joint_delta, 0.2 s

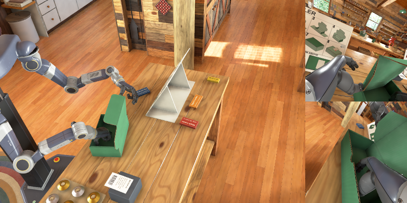R joints 25 38 -54 80 50 -71 -32, 521 -37 17, 1 -1 -100, 48 88 0, 46, tips 16 16 125, 23 76 125, 6 77 125, -10 40 66, -22 39 60. L joints 34 37 -27 71 72 -61 9, 630 168 145, 10 -86 -49, -99 -8 -6, 49, tips 14 -16 124, 24 -80 125, 6 -80 125, -10 -40 66, -21 -39 60. Torso joints 565. Base. Camera 1070 -938 1169, -19 73 -66, 98 18 -9

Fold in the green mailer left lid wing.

R498495494481496505489499t494501500i502502501m499499501r500500500l500500500 L502486494545480492537505t503506501i500499500m501499500l500500500 T499 B500500500
